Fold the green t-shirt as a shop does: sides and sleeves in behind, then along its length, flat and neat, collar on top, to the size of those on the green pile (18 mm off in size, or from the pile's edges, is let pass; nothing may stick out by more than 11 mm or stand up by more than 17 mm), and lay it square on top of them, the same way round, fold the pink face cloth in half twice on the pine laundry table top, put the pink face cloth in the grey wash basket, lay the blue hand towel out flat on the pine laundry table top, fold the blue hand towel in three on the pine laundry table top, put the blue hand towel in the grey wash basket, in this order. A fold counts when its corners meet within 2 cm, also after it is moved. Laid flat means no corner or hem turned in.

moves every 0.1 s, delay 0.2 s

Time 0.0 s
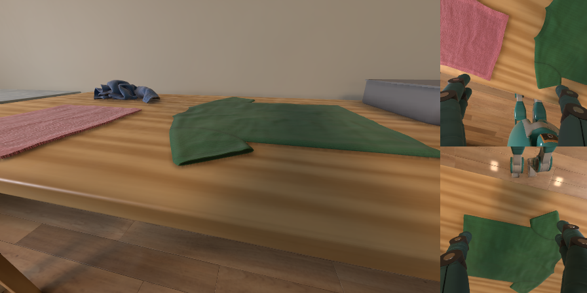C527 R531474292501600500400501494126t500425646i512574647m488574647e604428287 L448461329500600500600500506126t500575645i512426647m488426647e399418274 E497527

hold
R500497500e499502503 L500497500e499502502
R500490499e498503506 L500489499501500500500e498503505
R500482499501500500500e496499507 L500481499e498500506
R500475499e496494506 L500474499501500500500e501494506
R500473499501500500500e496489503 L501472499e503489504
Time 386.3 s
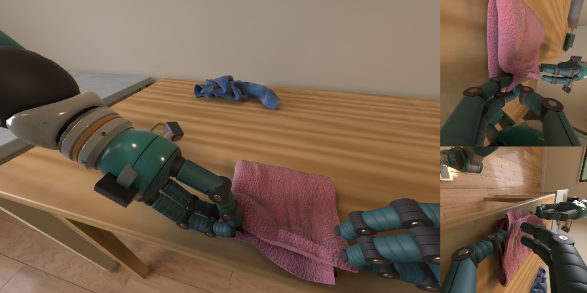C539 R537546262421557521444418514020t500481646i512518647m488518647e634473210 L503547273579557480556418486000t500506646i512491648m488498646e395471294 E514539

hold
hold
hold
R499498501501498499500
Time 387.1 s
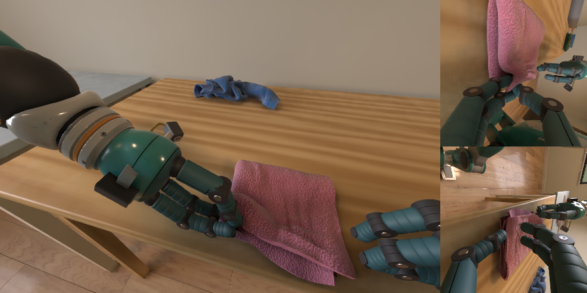C539 R538545262422559520442419511020t500481646i512518647m488518647e634470211 L503547273579557480556418485000t500506646i512491648m488498646e395472294 E514539

R492488507506492491500e495480523
R491489508507491490500 Le501499501
R490491509507490489500
R491494511506489489500
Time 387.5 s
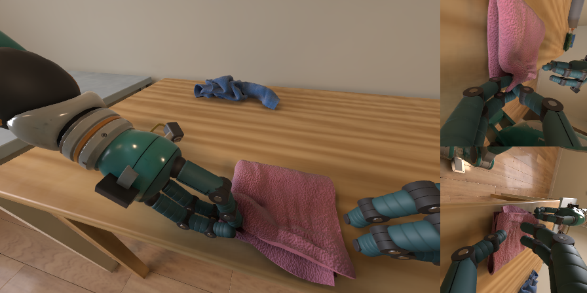C539 R535540265429568517430429495020t500481646i512518647m488518647e632462220 L503548273579557480556418486000t500506646i512491648m488498646e396472295 E514539

R491496511506487489500 L500501499
R490496511505487489500
R490496512505487489500 L500501500
R490497512505486489500
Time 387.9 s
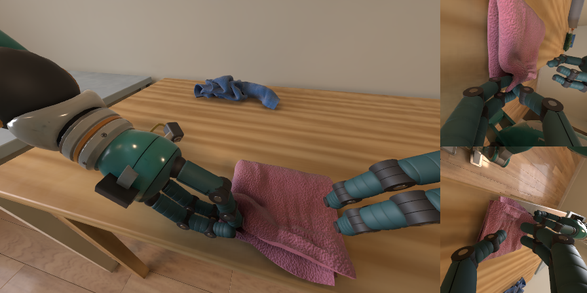C539 R532538269437577512423441478020t500481646i512518647m488518647e627460231 L503548273579557480556418486000t500506646i512491648m488498646e396472295 E514539

R489498511505486490500
R489498512506486490500e481491528
R490497512506486490500 L500501500
R490498512505487489500
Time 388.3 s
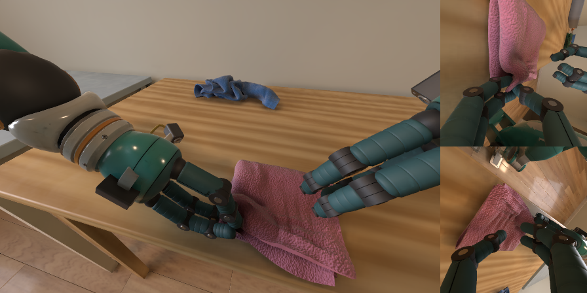C539 R527537274450586507422458454020t500481646i512518647m488518647e620457244 L503548273579557480556418485000t500506646i512491648m488498646e396472295 E514539

R490499511505487489500
R489498511506486489500
R489499512506486489500 L500500500
R490499511505487490500
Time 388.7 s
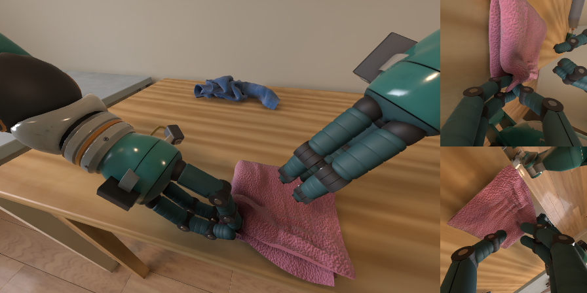C539 R523537280463593505428475435020t500481646i512518647m488518647e610454255 L503549273579557480556418486000t500506646i512491648m488498646e396472295 E514539

R490500511505487490500 L500501500
R490501511504486490500
R490503511502485491500
R490506512500484492500
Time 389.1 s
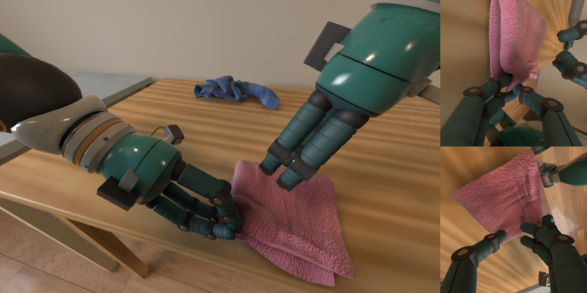C539 R519537284475597506439489422020t500481646i512518647m488518647e600451263 L503549273579557480556418486000t500506646i512491648m488498646e396472295 E514539

R491510511500484492500 L500501500
R491511510501486493500
R492510509501488494500e478501511
R494509508501490495500
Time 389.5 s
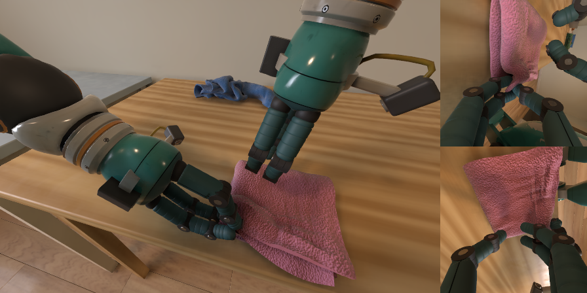C539 R515541289487599502460497408020t500481646i512518647m488518647e589452270 L503549273579557480556418486000t500506646i512491648m488498646e396473294 E514539

R495508507500491496500
R496506505500493497500
R497504503501496497500 L501501500
R499502502501498498500
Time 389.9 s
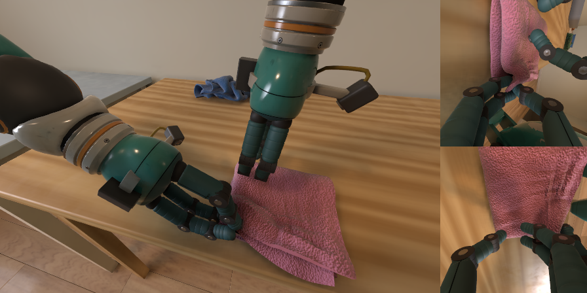C539 R513544292494600501473499404020t500481646i512518647m488518647e582453273 L503549273579557480556418485000t500506646i512491648m488498646e396473294 E514539

R500501501 L500500500
hold
hold
R500502499
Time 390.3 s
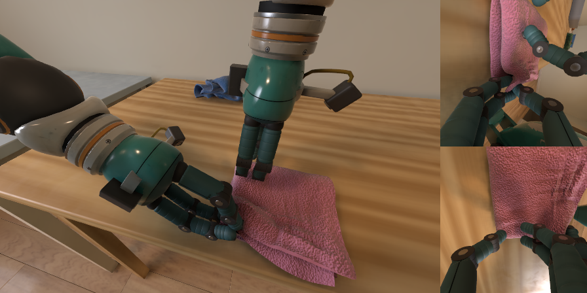C539 R512545293495600502475500403020t500481646i512518647m488518647e580454274 L503549273579557480556418485000t500506646i512491648m488498646e396473295 E514539

R500503499
R500505499
R500506499
R500507500
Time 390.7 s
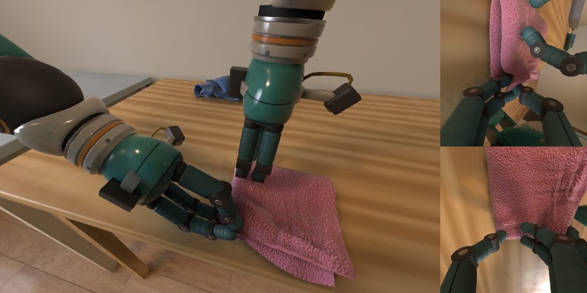C539 R512546292495600502475500403020t500481646i512518647m488518647e580454274 L503549273579557480556418486000t500506646i512491648m488498646e396473295 E514539

R500507501
R501507501
R501507502
R501504504
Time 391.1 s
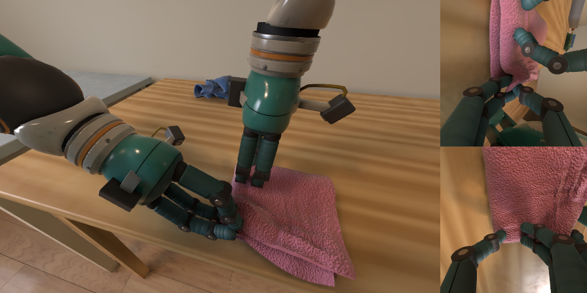C539 R512549292495600502475500403020t500481646i512518647m488518647e580456274 L503549273579557480556418486000t500506646i512491648m488498646e396473295 E514539

R501502505
R501501506
R501501506
R501500506i500499500
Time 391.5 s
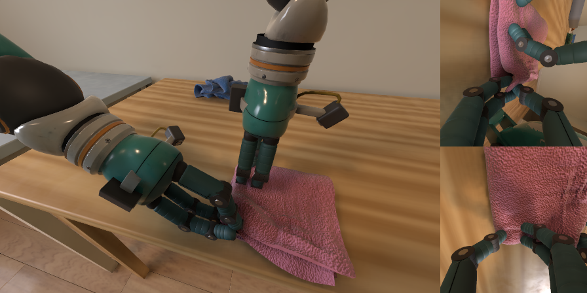C539 R513550294495600502475500403020t500481646i512519647m488518647e580458274 L503549273579557480556418485000t500506646i512491648m488498646e396473295 E514539

R501500505
hold
R500500501
hold
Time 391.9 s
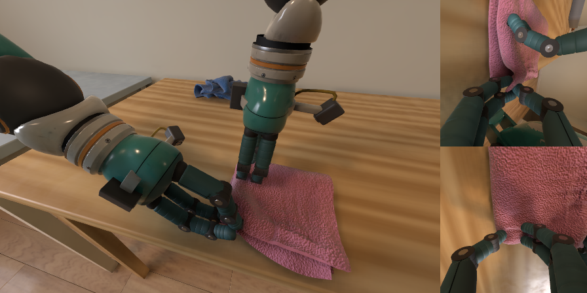C539 R513551296495600501475500403020t500481646i512518647m488518647e580458274 L503549273579557480556418486000t500506646i512491648m488498646e396473295 E514539

hold
R500500501
R501500502 L500501500
R501499503i500499499 L500501501
R501500503 L500501501
R501500503
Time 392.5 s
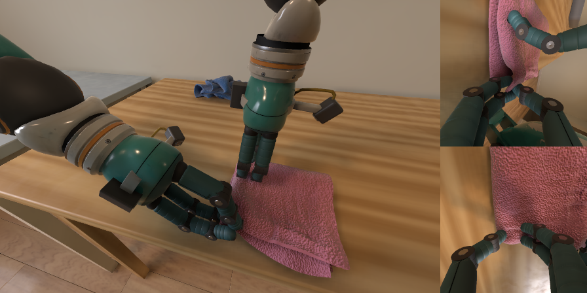C539 R513550297495600502475500403020t500481646i512518646m488518647e580458274 L503549273579557480556418486000t500506646i512491648m488498646e396473295 E514539

R500500503 L501500501
R500500503i500501501 L501500502
R500501502
hold
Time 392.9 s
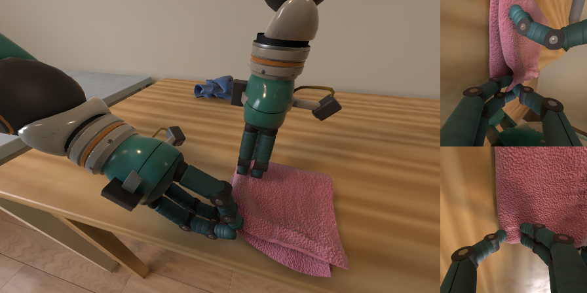C539 R514550299495600502475500403020t500481646i512518646m488518647e580458274 L503550274579557480556418486000t500506646i512491648m488498646e397473295 E514539

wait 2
L500499500t500492496i500509496m500502499
Ri500499500 L501498500t500500498i500502498m500495500
L502497500t500509499i500494498m500487501
Ri500499499 L502497500t500513500i500492499m500485501
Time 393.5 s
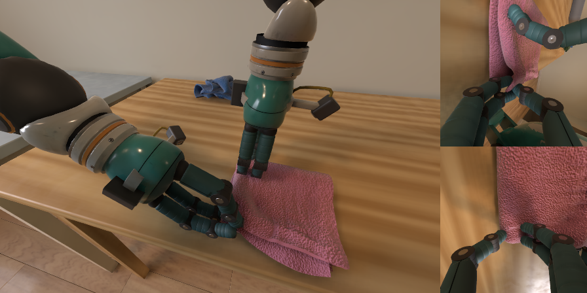C539 R514551299495600502475500403020t500481646i512518647m488518647e580459274 L503549274579557480556418486000t500507646i512490648m488496646e397472295 E514539

L502497499t500513500i500491499
L501497499t500508500i500494500
L501498499t500502500
L501498500i500499500
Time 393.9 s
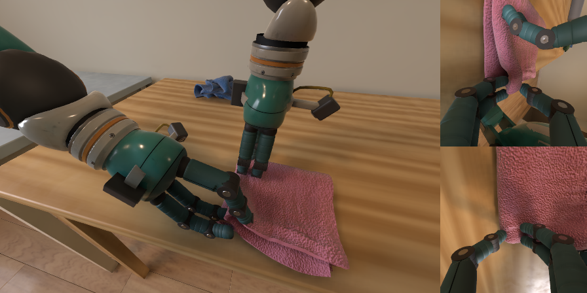C539 R514551299495600502475500403020t500481646i512518646m488518647e580459274 L504548274579557480556418485020t500520645i512482646m488483647e397472295 E514539

Ri500500501 L499499501
L496499502i500501500
L493500503
L492499503
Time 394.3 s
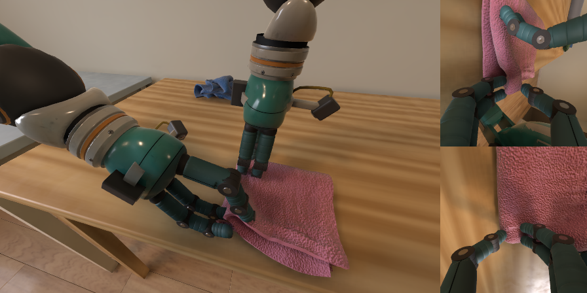C539 R514551299495600502475500403020t500481646i512518647m488518647e580459274 L503547274579557480556418485020t500519646i512481646m488482647e397471295 E514539

L491499503
L491499503
L491499503
Ri500501499 L491499502
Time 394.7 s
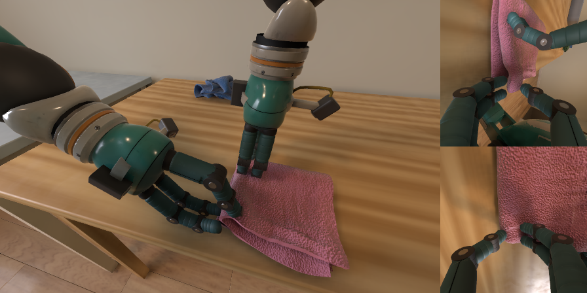C539 R514551299495600502475500403020t500481646i512518647m488518647e580459274 L499547275579557480555418486020t500519646i512482646m488482647e397465295 E514539

L493498502
L495499501
hold
Ri500500501 L499500500
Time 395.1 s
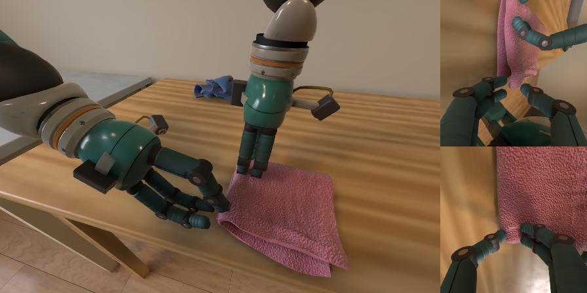C539 R514551299495600502475500403020t500481646i512518646m488518647e580459274 L496546276579557480555418485020t500519646i512482646m488482647e396461295 E514539

hold
hold
L500497501
L501493501
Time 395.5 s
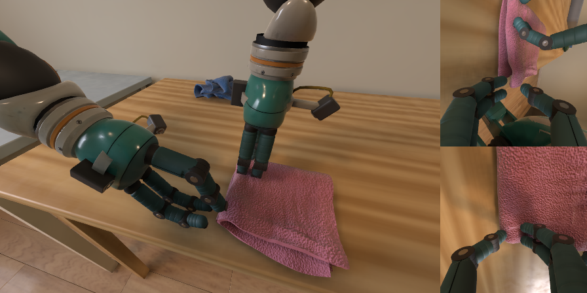C539 R514551299495600502475500403020t500481646i512518647m488518647e580459274 L496546276579557480556418485020t500519646i512482646m488482647e397461295 E514539

L502489502
R500501500 L502488502
L503490502501500501500
R500502500 L504494501502501502500
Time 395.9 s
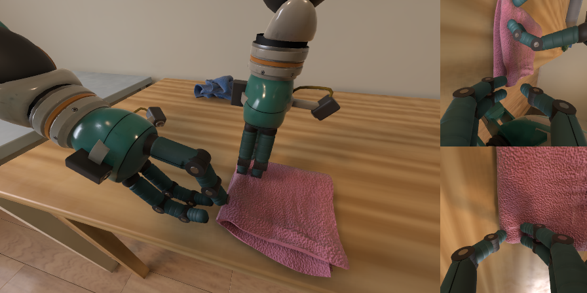C539 R514551299495600502475500403020t500481646i512518647m488518647e580459274 L497542277579557480555418485020t500519646i512482646m488482647e397456295 E514539

L506496500504502502500
L508497499504503502500
R500501500 L509498498504503502500
L511498498504503502500
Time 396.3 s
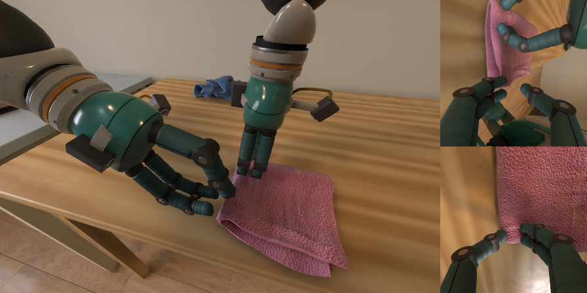C539 R514551299495600502475500403020t500481646i512518647m488518647e580459274 L500540277577561480558421479020t500519646i512482646m488482647e398455296 E514539

R500502500i500500499 L511499498504503502500
L511501499504502501500
L510507500502501501500
R500501501 L508512501e509512505
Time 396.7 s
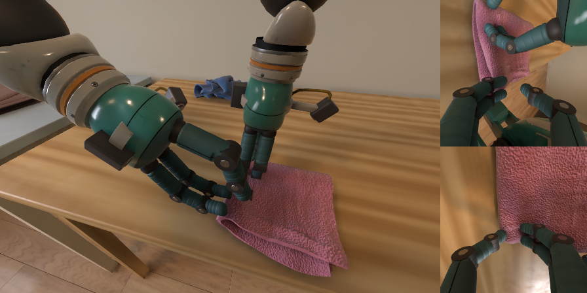C539 R514551299495600502475500403020t500481646i512518646m488518647e580459274 L504540276575564481559424473020t500519646i512482646m488482647e400459297 E514539

R500502501 L505513501
Ri500500501 L501513501
Rm500501500 L499511501
L499508501
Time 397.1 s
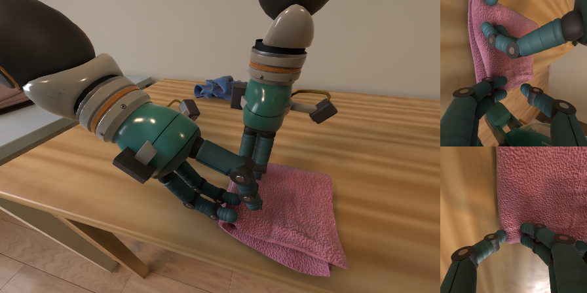C539 R514552299495600501475500403020t500481646i512518646m488518647e579460274 L506545277574564481559424473020t500519646i512482646m488482647e403465299 E514539

L500504500
hold
hold
Li500499500
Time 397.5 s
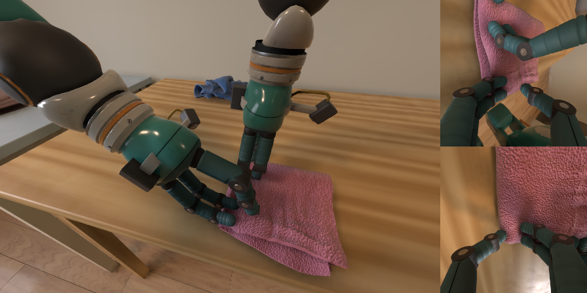C539 R514552299495600501475500403020t500481646i512518647m488518646e579460274 L506547277574564481559424473020t500519646i512483646m488482647e403467299 E514539

R500500500 Lm500499500
R501495499
R503488498 Li500499501
R504484497i500501500
R505483496500501501500e508485496
R507486495499505503500m500499500
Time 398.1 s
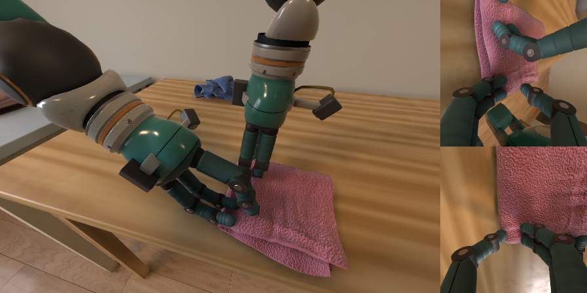C539 R515548298495600502475500403020t500481646i512518647m488518646e581457274 L506547277574564481559424473020t500519646i512482647m488482647e403467299 E514539

R510490495498509505500i500499500
R512492494498512506500
R512493494498513507500
R513493493498514508500
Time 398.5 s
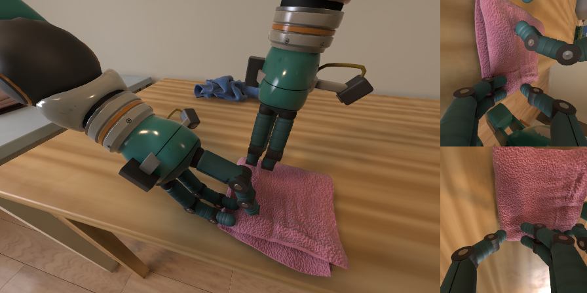C539 R518543296490600501466497406020t500481646i512518647m488518646e589453270 L506547277574564481559424473020t500519646i512482647m488482647e403467299 E514539

R514494493498515508500
R514495493498516508500i500501500
R514495493498516509500 Li500500499
R514496493498515509500
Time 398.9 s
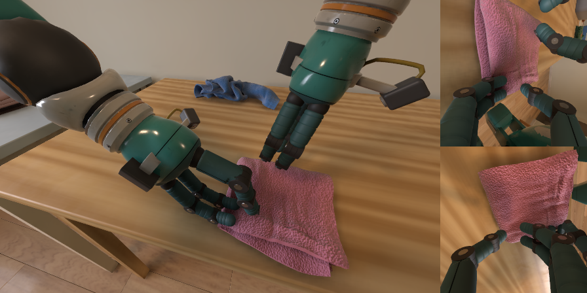C539 R523540293479598502447490416020t500481646i512517647m488518646e600453263 L506547277574564481559424473020t500519646i512482647m488482647e402467299 E514539

R513497494498515508500
R513499494498515508500e520499481
R512499493498515508500
R512499493498515508500
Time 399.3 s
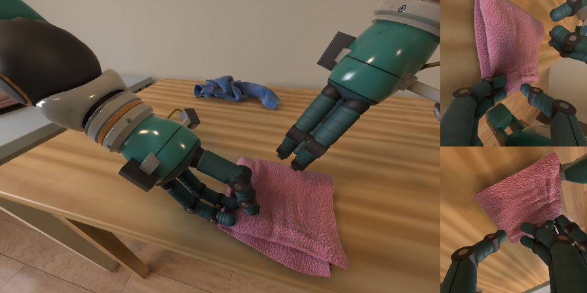C539 R529538290467594505430480431020t500481646i512518647m488518646e611454254 L506547277574564481559424473020t500519646i512482646m488482647e402467299 E514539

R511500494497515508500 Li500499501
R511501494495514509500
R511501494493512511500
R510502495492512511500
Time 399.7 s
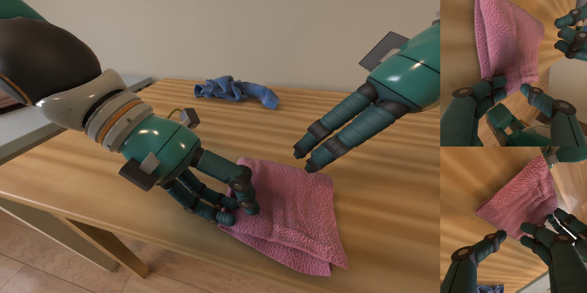C539 R534538288458590510420468450020t500481646i512518647m488518646e619455245 L506547277574564481559424473020t500519646i512482646m488482647e402467299 E514539

R510503495493512511500
R510503495493512511500
R510504495492512511500
R509504495492512511500 Li500501500
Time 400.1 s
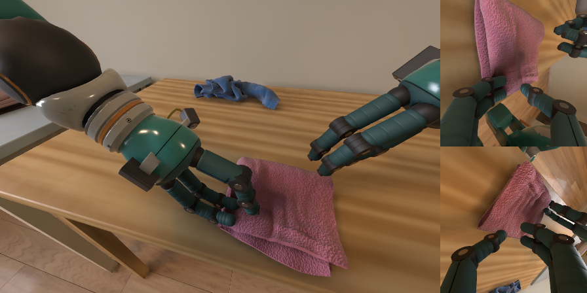C539 R538538285445583509419450470020t500481646i512518647m488518646e625459236 L506547277574564481559424473020t500519646i512482647m488482647e402467299 E514539

R509505494493512511500
R509506494493512510500
R509506495492511510500
R508507495492511511500
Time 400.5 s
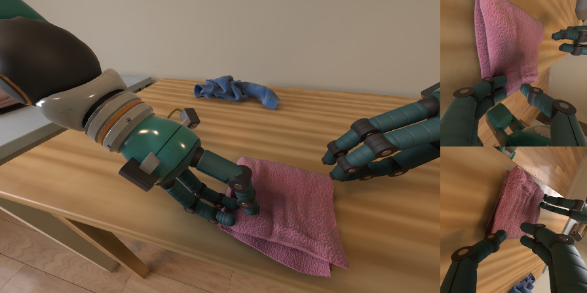C539 R542540283433573512426433494020t500481646i512518647m488518646e629464228 L506547277574564481559424473020t500519646i512483647m488482647e402467299 E514539

R507508495493511510500 Li500499500
R506507495494510509500
R505506496495509508500
R504506497495508507500
